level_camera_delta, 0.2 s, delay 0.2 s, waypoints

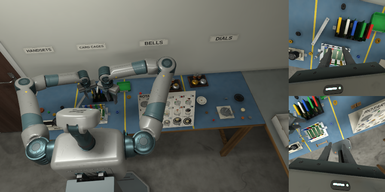R -234 1073 730, 0 100 0, 90 0 -44, 44. L -442 1253 898, -4 99 10, 92 0 40, 44. Base. Camera 1421, -2 81 58, 100 2 0

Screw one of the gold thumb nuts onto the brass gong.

R500500501500501499500 L500500501 B483599500
